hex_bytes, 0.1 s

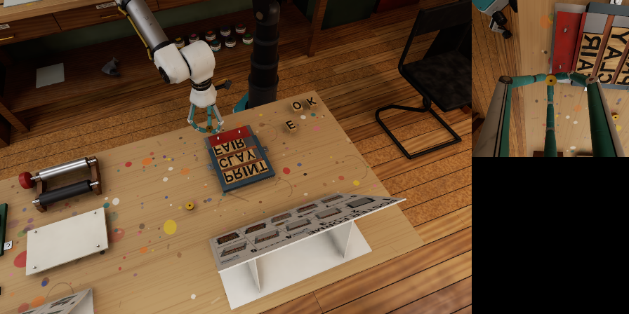R -114 786 629, 0 100 0, -10 0 -100, 19, tips 0 -16 198, 16 9 199, -12 7 199. Base. Camera 839, -2 84 54, 100 3 0

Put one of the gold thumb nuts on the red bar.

83B82C82D80480070CFA78008008008008008007EE80C80A800800800
